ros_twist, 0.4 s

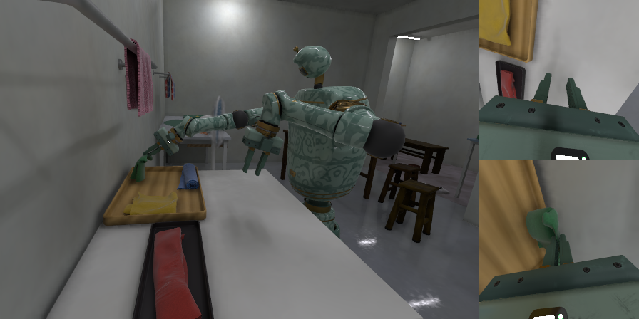R 796 -44 113, 82 -1 -57, 57 1 82, 5. L 445 309 152, 26 -7 -96, -96 -1 -26, 31. Base. Camera 661 1030 386, -23 -94 -26, -97 22 6

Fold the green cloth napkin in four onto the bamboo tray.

right_twist: {linear: {x: -0.047, y: 0.001, z: -0.050}, angular: {x: 0.00, y: 0.21, z: 0.00}}
right_gripper: {position: 0.006}
left_twist: {linear: {x: 0.000, y: 0.000, z: 0.000}, angular: {x: 0.00, y: 0.00, z: 0.00}}
left_gripper: {position: 0.031}
cmd_vel: {linear: {x: 0.000, y: 0.000}, angular: {z: 0.000}}
